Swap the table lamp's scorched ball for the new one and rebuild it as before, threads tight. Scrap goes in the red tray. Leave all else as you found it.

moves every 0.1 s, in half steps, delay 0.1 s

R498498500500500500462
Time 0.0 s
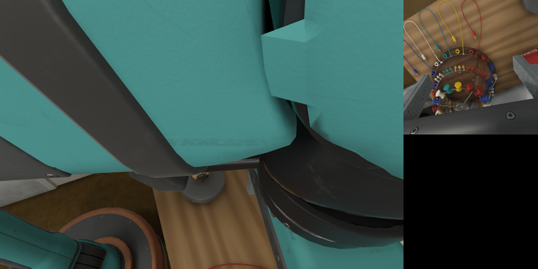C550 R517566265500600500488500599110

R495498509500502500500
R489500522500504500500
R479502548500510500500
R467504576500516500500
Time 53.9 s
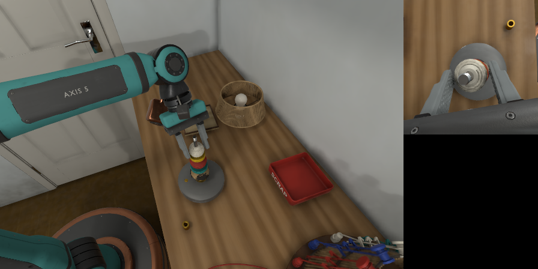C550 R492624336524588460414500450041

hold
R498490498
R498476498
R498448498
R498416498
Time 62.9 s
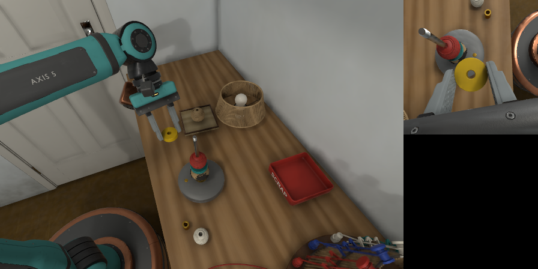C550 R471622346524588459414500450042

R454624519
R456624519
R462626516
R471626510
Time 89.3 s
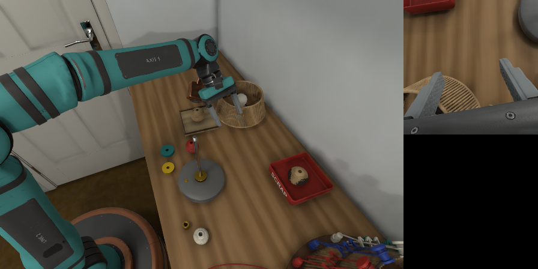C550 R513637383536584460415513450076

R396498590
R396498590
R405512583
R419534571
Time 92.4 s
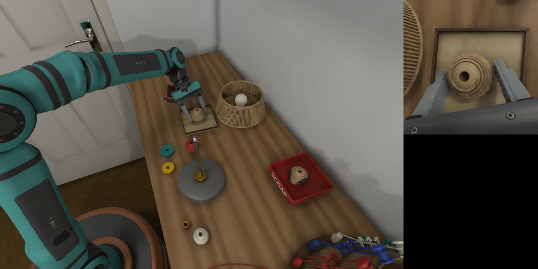C550 R488660407536584459414513450057

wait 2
R500490498
R500478498
R500452498
R498420498
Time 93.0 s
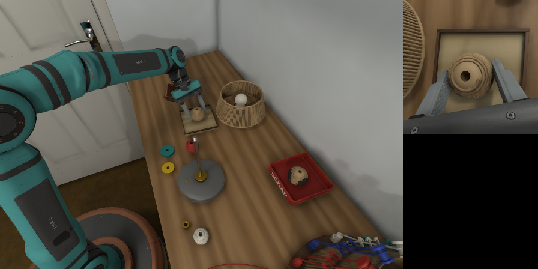C550 R489657407536584459414512450057

R499394490
R498380476
R501382451
R502390429
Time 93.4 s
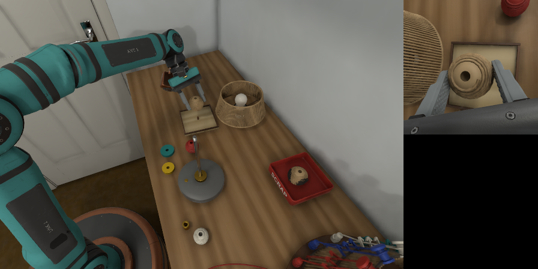C550 R489636403536584460414512450057

R503402411
R504408400
R503414394498500500500
R502416393
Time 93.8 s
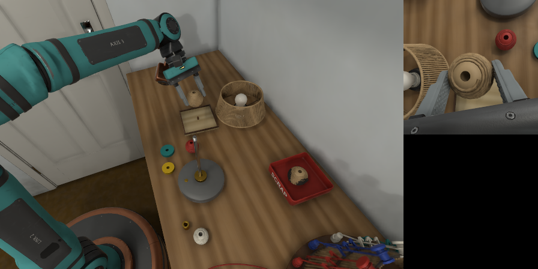C550 R490623388535584460414512450057

R502416393
R502416393
R502416393
R502418393
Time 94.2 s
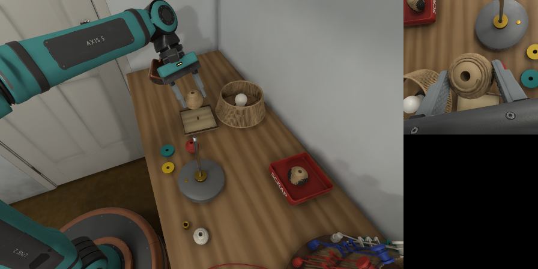C550 R491609370535584460414512450057

R504424388
R503434382
R503450382
R501468387
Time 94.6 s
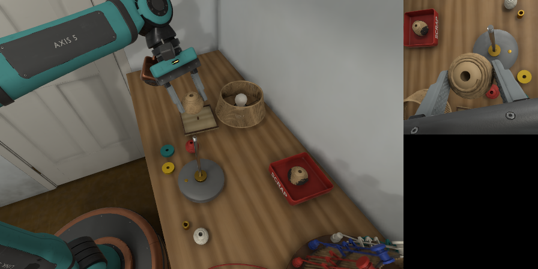C550 R492597349535584459414512450057

R502490405
R502510429
R500524456
R498532476500500500500
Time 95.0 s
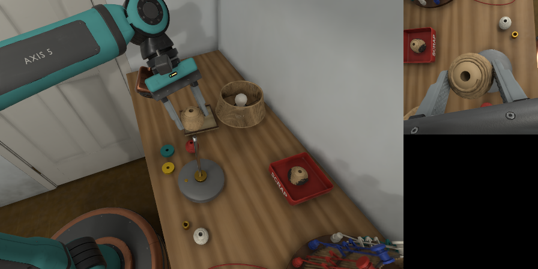C550 R492598337535584459414512450057

R499528490
hold
hold
hold
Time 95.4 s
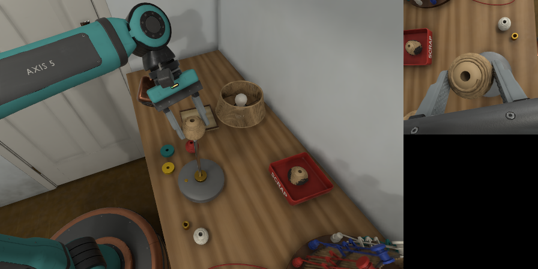C550 R492602336535584459414512450057

R498498498
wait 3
R498500498
R498504500
R498510500
R498512500
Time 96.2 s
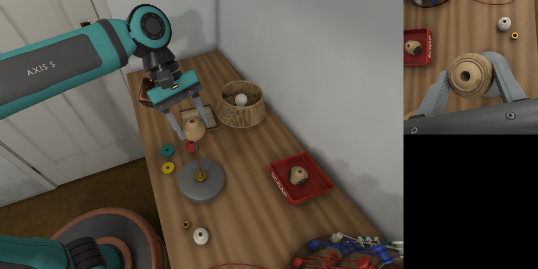C550 R492603336535584459414512450057

R498512498
R498508498
hold
hold
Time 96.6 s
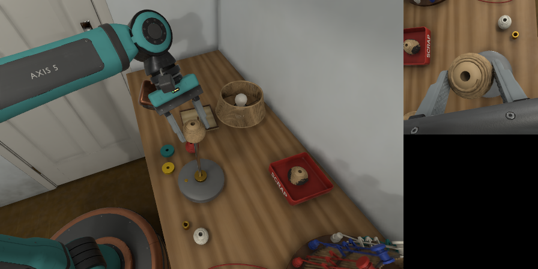C550 R492605336535584459414512450057

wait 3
R498512498
R498528498
R498558498
R498584500
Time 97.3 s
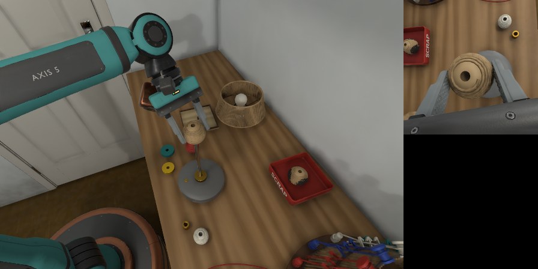C550 R492608336535584459414512450057

R498606500
R498620500
R500626498
R500624498
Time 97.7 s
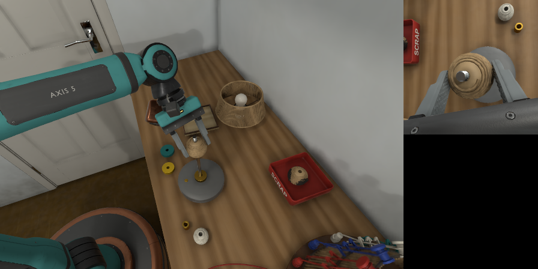C550 R492626336535584459414512450057

R498612498
R498594500
R498568500
R498546500
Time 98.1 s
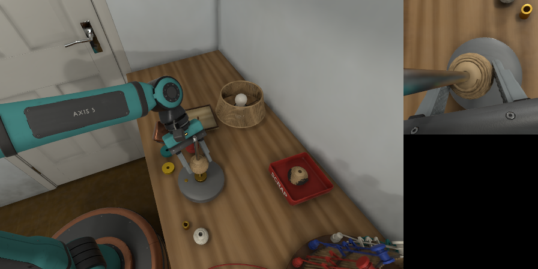C550 R492646336535584459414512450057

R498530498
R498522498
hold
hold
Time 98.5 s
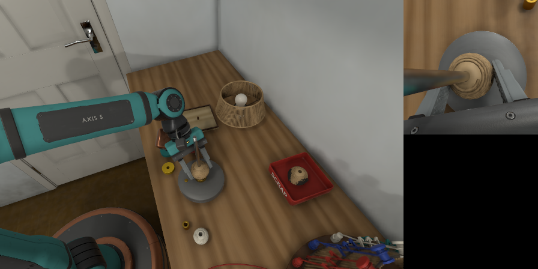C550 R492651336535584459414512450057

R498500500
hold
hold
R500498498500500500514
hold
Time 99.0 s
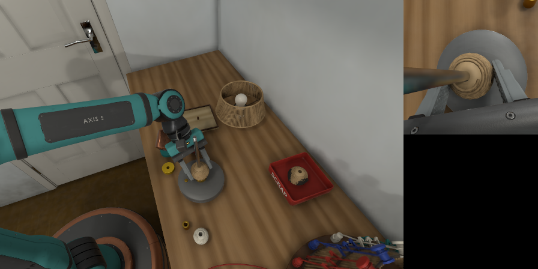C550 R492651336535584459414512450058

hold
hold
R496490503
R495476505
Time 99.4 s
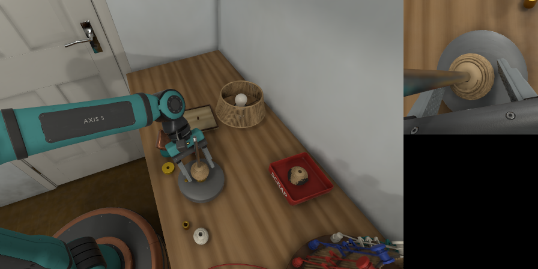C550 R492651336535584459414512450071

R488452516
R480424527
R466424545
R448446558501500504500
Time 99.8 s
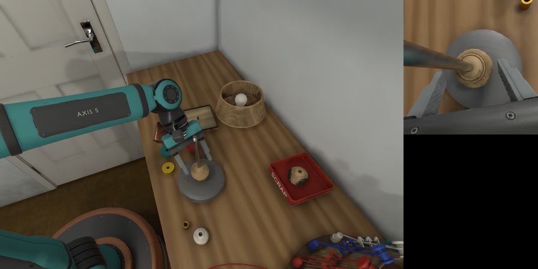C550 R489641341535584459414512450071

R430484571501500508500
R413516580500500512500
R402536587500500514500
R396544590500500516500
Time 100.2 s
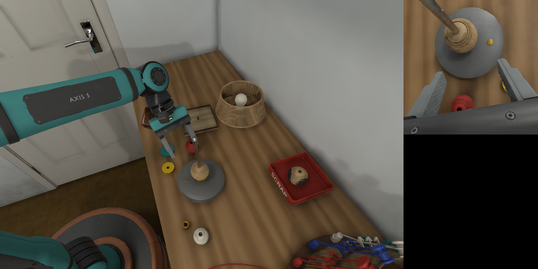C550 R476641354531586459414507450071

R403556585500500514500
R415572571500500512500
R439578551501500510500
R464570528
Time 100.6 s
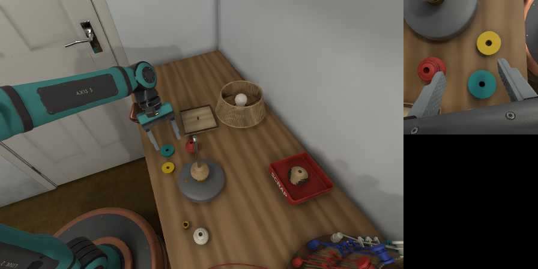C550 R462652367525588459414501450071

R483548511
R494526501
hold
hold
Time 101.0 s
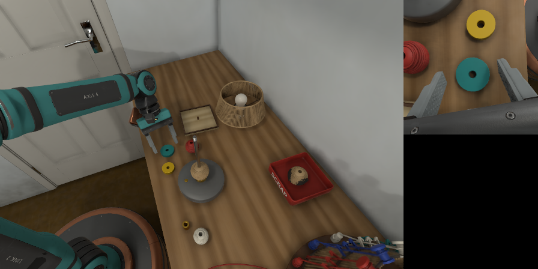C550 R460659368524588459414500450071

hold
R498510498
R498522498
R498530498
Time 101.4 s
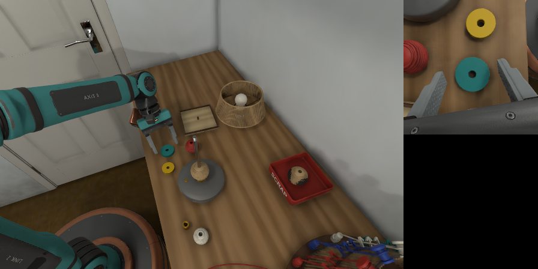C550 R460661368523588460414500450071

R498530498
R498522498
hold
hold
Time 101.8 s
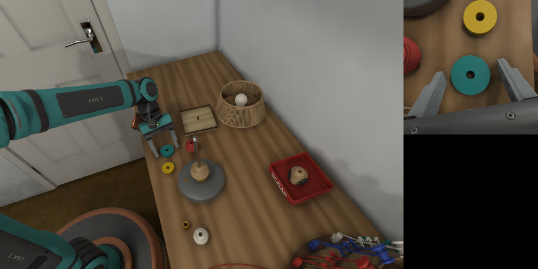C550 R460665368523588459414500450071

hold
hold
R500496498500500500474
hold
hold
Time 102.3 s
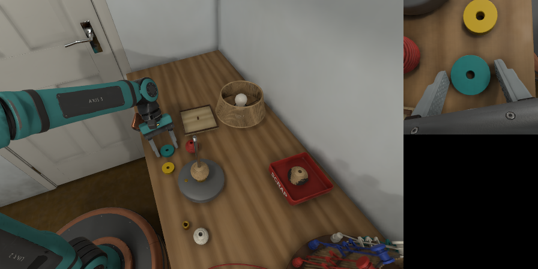C550 R460665368523588459414500450050

R498498498
R498490498
R498476498
R500446498
R500414498
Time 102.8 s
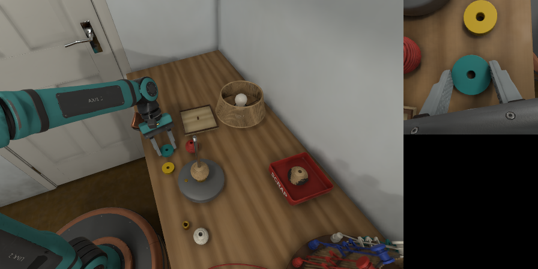C550 R460663368523588459414500450050

R503386492
R512372484
R522368472
R535370461
